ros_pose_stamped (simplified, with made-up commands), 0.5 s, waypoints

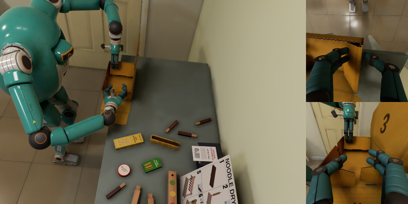R 429 -99 933, 5 99 -15, 99 -3 10, 49, tips 0 -33 145, 12 34 147, -12 31 147. L 397 103 911, 0 -13 -99, 2 99 -13, 36, tips 0 27 145, 12 -27 146, -12 -26 146. Base. Camera 556 -1010 1956, 5 63 -77, 99 3 10
right_pose: {position: {x: 0.4290, y: -0.0988, z: 0.9334}, orientation: {x: -0.521, y: -0.550, z: -0.496, w: 0.424}}
right_gripper: {position: 0.0485}
right_thumb: {thumb_x: 0.0000, thumb_y: -0.0331, thumb_z: 0.1452}
right_index: {index_x: 0.0115, index_y: 0.0345, index_z: 0.1467}
right_middle: {middle_x: -0.0115, middle_y: 0.0307, middle_z: 0.1466}
left_pose: {position: {x: 0.3971, y: 0.1030, z: 0.9108}, orientation: {x: 0.012, y: 0.998, z: -0.067, w: 0.002}}
left_gripper: {position: 0.0362}
left_thumb: {thumb_x: 0.0000, thumb_y: 0.0269, thumb_z: 0.1452}
left_index: {index_x: 0.0115, index_y: -0.0265, index_z: 0.1463}
left_middle: {middle_x: -0.0115, middle_y: -0.0263, middle_z: 0.1464}
base: {forward: 0.0000, left: 0.0000, turn_left: 0.000}

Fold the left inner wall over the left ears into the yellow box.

right_pose: {position: {x: 0.4292, y: -0.1001, z: 0.9208}, orientation: {x: -0.528, y: -0.544, z: -0.491, w: 0.429}}
right_gripper: {position: 0.0538}
right_thumb: {thumb_x: 0.0000, thumb_y: -0.0362, thumb_z: 0.1456}
right_index: {index_x: 0.0115, index_y: 0.0339, index_z: 0.1469}
right_middle: {middle_x: -0.0115, middle_y: 0.0341, middle_z: 0.1471}
left_pose: {position: {x: 0.3966, y: 0.0994, z: 0.8757}, orientation: {x: 0.013, y: 1.000, z: -0.022, w: -0.004}}
left_gripper: {position: 0.0336}
left_thumb: {thumb_x: 0.0000, thumb_y: 0.0233, thumb_z: 0.1452}
left_index: {index_x: 0.0115, index_y: -0.0285, index_z: 0.1465}
left_middle: {middle_x: -0.0115, middle_y: -0.0270, middle_z: 0.1468}
base: {forward: 0.0000, left: 0.0001, turn_left: 0.000}
